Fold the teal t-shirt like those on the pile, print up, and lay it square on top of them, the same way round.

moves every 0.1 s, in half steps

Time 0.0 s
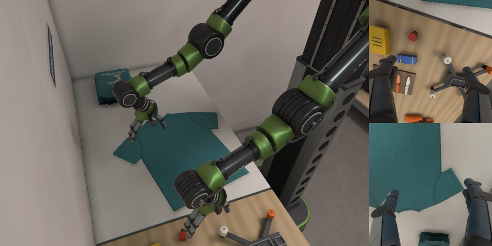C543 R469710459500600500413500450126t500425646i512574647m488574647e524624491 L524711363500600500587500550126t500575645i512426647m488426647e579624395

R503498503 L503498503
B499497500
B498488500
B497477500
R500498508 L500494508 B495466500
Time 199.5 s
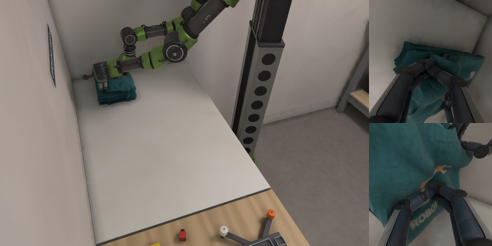C543 R412726583436574478430433476000t500501642i512503645m488502645e516660618 L400726557485593532461464585000t500500643i512500646m488499646e496649522

L504502499502500499500
hold
hold
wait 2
L504500499
L503502497
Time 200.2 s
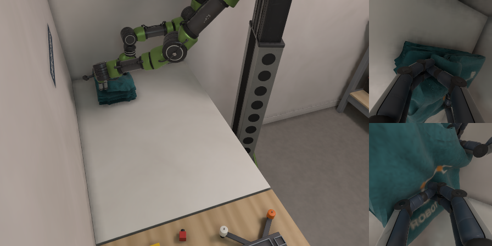C543 R412726583436574478430433476000t500501642i512503645m488502645e516660618 L400726556485593533461464585000t500500643i512500646m488499646e496648522

L505502494
L506502492
L505500490
L505500490
L505500488
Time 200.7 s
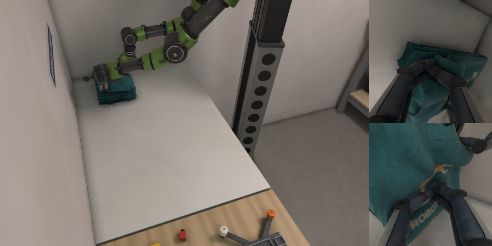C543 R412726583436574478430433476000t500501642i512503645m488502645e516660618 L400727555485593533461464585000t500500643i512500646m488499646e496649521

L507502488
L507502488
L507504488
L505502490
L505502490
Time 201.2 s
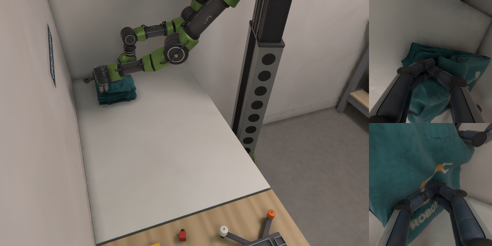C543 R412726583436574478430433476000t500501642i512503645m488502645e516660618 L401728552485593533461464585000t500500643i512500646m488500646e497649520

L507500489
L507500488
L507502488
L507502488
L507500489
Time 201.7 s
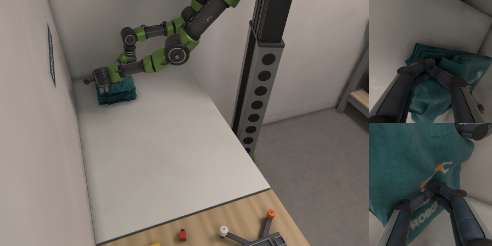C543 R412726583436574478430433476000t500501642i512503645m488502645e516660618 L402728550485593533461464585000t500501643i512500646m488500645e498650519

L505500490
L506502492
L505502494
hold
hold
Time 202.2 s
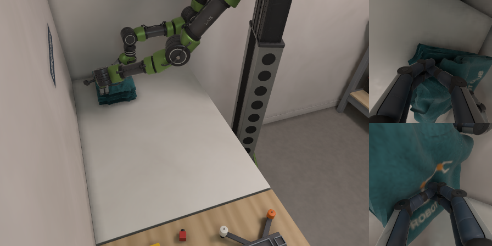C543 R412726583436574478430433476000t500501642i512503645m488502645e516660618 L402728549485593533461464585000t500501643i512500646m488501645e498650519

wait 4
L502498499
L504496499
L504494499
L503490497
L505484494503500503500
L506482492508498506500t500485492
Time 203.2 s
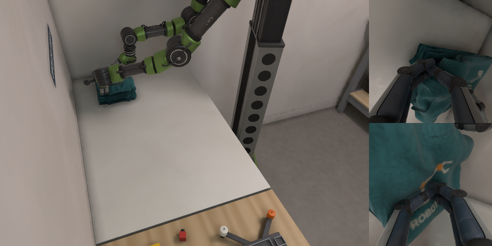C543 R412726583436574478430433476000t500501642i512503645m488502645e516660618 L403727548485593533461463585000t500501643i512500646m488500646e499651518

L507484488516494510500t500491495i500508495m500507496
L507486483521492513500t500500499i500500498m500500498
L510490478526490515500t500513502i500487500m500488500
L511492476526490517500t500507502i500494500m500494500
L513496475528490517500t500514503i500488501m500488501
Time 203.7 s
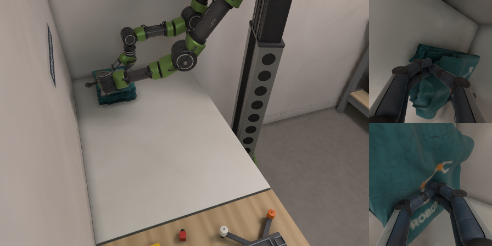C543 R412726583436574478430433476000t500501642i512503645m488502645e516660618 L404724545475586544461449577000t500508644i512492646m488493646e505655515

L511496476528490517500t500506501i500495501m500494501
L511500476528490517500t500511500i500489500m500489500
L510502478528490517500t500504500i500496500m500496500
L510508478528490517500t500509500i500491500m500491500
L511512482528490517500t500504500i500496500m500496500
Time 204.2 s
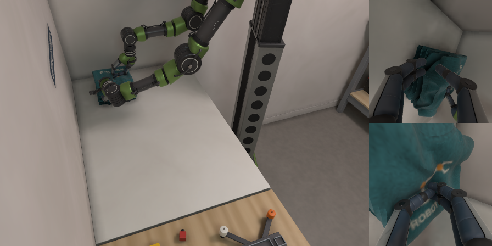C543 R412726583436574478430433476000t500501642i512503645m488502645e516660618 L405724540463573558463431562020t500519645i512482647m488482646e508656512

L511516480528488517500t500508500i500492500m500492500
L509516483526490517500t500504500i500496500m500496500
L508516485521490514500t500505500i500494500m500494500
L507512489516492512500t500504500
L506506494511494507500e437452479
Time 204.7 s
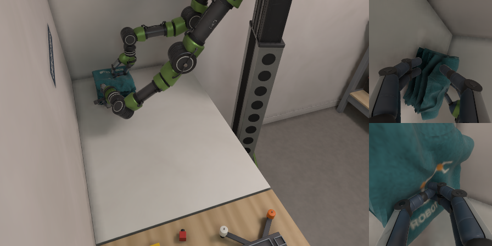C543 R412726583436574478430433476000t500501642i512503645m488502645e516660618 L407727537452558566467418547037t500528645i512473647m488473646e502652508

Le460468487
hold
hold
hold
hold
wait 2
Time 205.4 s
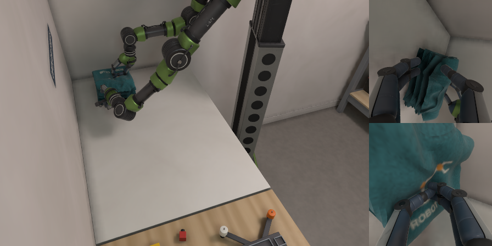C543 R412726583436574478430433476000t500501642i512503645m488502645e516660618 L407728536450555567468417545040t500529645i512472647m488472646e497648506

L505494503e514512504
L505490503i500499500m500499500e530524508
L505486503499500496500e550538514
L504478505496500493500t500502500i500497500m500498500e565548520
L502470508490498482500i500498500m500498500
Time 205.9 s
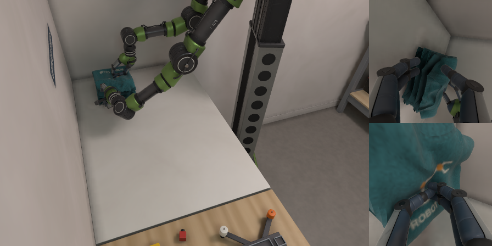C543 R412726583436574478430433476000t500501642i512503645m488502645e516660618 L407726537452557566465418546042t500530645i512471647m488471646e504653508

L501462510484496474500t500504500i500497500m500496500
L499456511479494467500m500497500
L497452511478492463500t500504500i500496500m500496500
L495452512478492461500
L493454512477490459500t500504500i500496500m500496500
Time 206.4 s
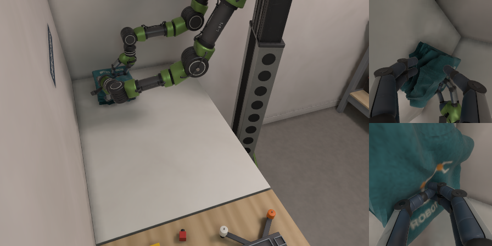C543 R412726583436574478430433476000t500501642i512503645m488502645e516660618 L407718539466576555446436555051t500535645i512467647m488466646e516660513

L491456513477492459500
L491458513477492459500t500504500i500496500m500496500
L490458516475492460500
L488458516475492460500t500503500i500496500m500496500
L487460519474492458500
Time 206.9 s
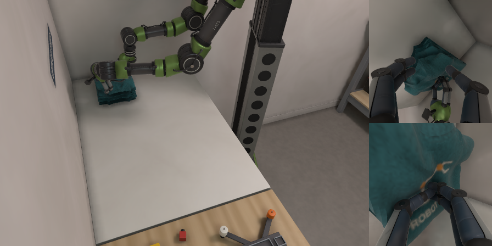C543 R412726583436574478430433476000t500501642i512503645m488502645e516660618 L405711541488591540429464560061t500540645i512462647m488461646e511659516

L487460519476492457500t500504500i500496500m500496500
L486462521476492457500t500503500
L486462521475492460500t500504500i500496500m500496500
L484464524475494460500
L482464524475494460500t500504500i500496500m500496500
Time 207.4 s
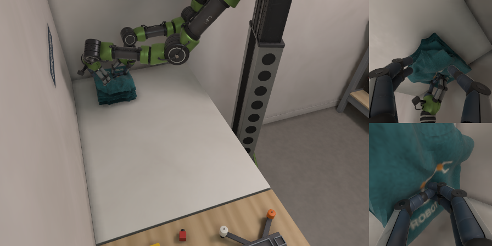C543 R412726583436574478430433476000t500501642i512503645m488502645e516660618 L403705544511596526420493560069t500544645i512457647m488457646e498650520

L480464525477494459500
L480466525478494461500
L484470524482494468500
L489474518485496479500i500499500
L494480514
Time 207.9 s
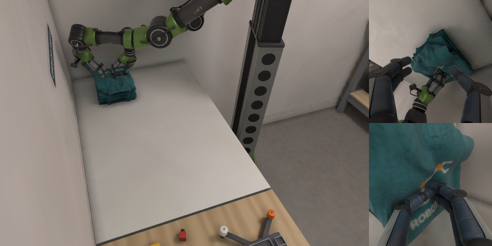C543 R412726583436574478430433476000t500501642i512503645m488502645e516660618 L399699549534593514420521556075t500547645i512455647m488455646e481634526

L497486509
hold
L501496502500500500500
hold
hold
hold
